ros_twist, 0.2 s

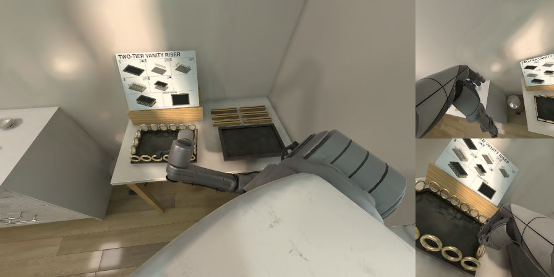R 517 -219 1018, 20 -12 -97, 76 -60 23, 0, tips 18 45 134, 25 55 136, 6 54 135, -11 54 132. L 667 134 1705, 0 0 -100, -100 0 0, 104, tips 9 10 133, 25 -112 135, 6 -113 135, -11 -113 131. Base. Head -38 52. Camera 116 -45 1622, 48 -37 -79, -61 -79 0

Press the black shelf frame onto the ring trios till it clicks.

right_twist: {linear: {x: -0.015, y: -0.202, z: 0.060}, angular: {x: 0.00, y: 0.00, z: 0.00}}
right_gripper: {position: 0.000}
right_thumb: {thumb_x: 0.000, thumb_y: 0.019, thumb_z: -0.004}
right_index: {index_x: -0.001, index_y: -0.009, index_z: -0.002}
right_middle: {middle_x: -0.001, middle_y: -0.007, middle_z: -0.003}
right_ring: {ring_x: 0.000, ring_y: 0.000, ring_z: 0.000}
left_twist: {linear: {x: -0.004, y: -0.003, z: 0.002}, angular: {x: 0.00, y: 0.00, z: 0.00}}
left_gripper: {position: 0.104}
left_thumb: {thumb_x: 0.000, thumb_y: 0.000, thumb_z: 0.000}
left_index: {index_x: 0.000, index_y: 0.000, index_z: 0.000}
left_middle: {middle_x: 0.000, middle_y: 0.000, middle_z: 0.000}
left_ring: {ring_x: 0.000, ring_y: 0.000, ring_z: 0.000}
cmd_vel: {linear: {x: 0.000, y: 0.000}, angular: {z: 0.00}}
head: {pan: 0.00, tilt: 0.00}
